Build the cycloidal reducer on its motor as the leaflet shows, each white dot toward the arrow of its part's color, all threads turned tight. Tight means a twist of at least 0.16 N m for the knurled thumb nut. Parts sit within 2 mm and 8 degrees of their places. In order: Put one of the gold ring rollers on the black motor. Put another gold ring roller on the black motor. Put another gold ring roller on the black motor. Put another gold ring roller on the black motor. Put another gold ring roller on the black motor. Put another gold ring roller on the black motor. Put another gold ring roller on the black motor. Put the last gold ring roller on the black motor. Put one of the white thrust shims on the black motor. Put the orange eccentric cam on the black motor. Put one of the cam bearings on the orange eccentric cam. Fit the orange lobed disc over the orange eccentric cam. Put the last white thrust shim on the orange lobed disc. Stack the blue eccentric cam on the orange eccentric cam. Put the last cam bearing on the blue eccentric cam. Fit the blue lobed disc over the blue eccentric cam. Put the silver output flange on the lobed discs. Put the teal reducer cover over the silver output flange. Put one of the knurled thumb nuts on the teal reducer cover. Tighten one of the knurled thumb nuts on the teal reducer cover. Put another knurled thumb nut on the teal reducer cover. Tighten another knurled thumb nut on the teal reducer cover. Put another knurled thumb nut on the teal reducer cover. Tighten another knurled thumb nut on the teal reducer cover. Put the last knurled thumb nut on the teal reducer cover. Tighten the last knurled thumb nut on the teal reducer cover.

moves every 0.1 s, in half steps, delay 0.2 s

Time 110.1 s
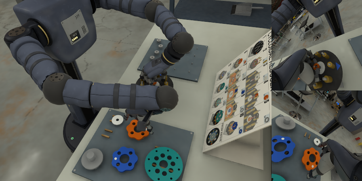C547 R486665361500600500417500556068t516490623i515604624m506543574r490540566l478539559e433608358 L503657406500600500600500501011t517471607i518437609m506455565r490458558l478459553e511616477

L499510501
L500510500
L500512500
L500508500
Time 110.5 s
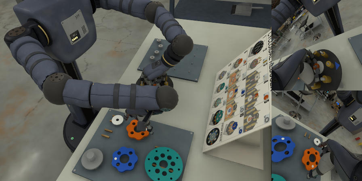C547 R486665361500600500417500556068t516490623i515604624m506543574r490540566l478539559e433608358 L503660406500600500600500501011t517471607i518437609m506455565r490458558l478459553e510618477

hold
L500502500t500497499i500505497
hold
Li501505497
